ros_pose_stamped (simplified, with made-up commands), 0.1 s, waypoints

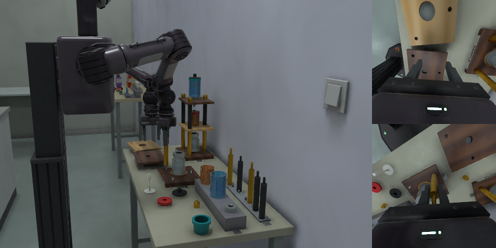R 369 119 154, 0 0 -100, 36 93 0, 20. L 342 346 112, 0 0 -100, 100 1 0, 61. Base. Camera 56 -1367 602, 26 94 -23, 97 -26 1
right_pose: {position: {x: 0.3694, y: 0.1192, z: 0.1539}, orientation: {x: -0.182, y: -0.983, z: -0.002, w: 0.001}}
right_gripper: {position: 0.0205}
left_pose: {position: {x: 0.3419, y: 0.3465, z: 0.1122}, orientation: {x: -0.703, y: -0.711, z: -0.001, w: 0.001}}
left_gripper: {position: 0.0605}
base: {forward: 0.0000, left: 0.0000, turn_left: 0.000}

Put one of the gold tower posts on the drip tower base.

right_pose: {position: {x: 0.3696, y: 0.1197, z: 0.1481}, orientation: {x: -0.126, y: -0.992, z: -0.001, w: 0.001}}
right_gripper: {position: 0.0144}
left_pose: {position: {x: 0.3416, y: 0.3458, z: 0.1130}, orientation: {x: -0.703, y: -0.711, z: -0.001, w: 0.001}}
base: {forward: 0.0003, left: 0.0002, turn_left: 0.000}
